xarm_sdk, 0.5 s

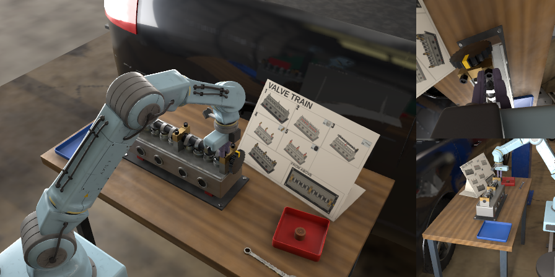R 581 -166 192, 0 -1 -100, -99 11 0, 12. Base. Camera -224 -666 1030, 63 44 -64, 57 -82 0
arm.set_servo_cartesian([581.2, -166.4, 192.1, -179.9, -0.6, -96.4])
arm.set_gripper_position(140)
base.move(0.0, 0.0, 0.0)

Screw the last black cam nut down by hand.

arm.set_servo_cartesian([576.7, -171.1, 192.0, -179.6, 0.2, -159.8])
arm.set_gripper_position(0)
base.move(0.0, -0.1, 0.0)
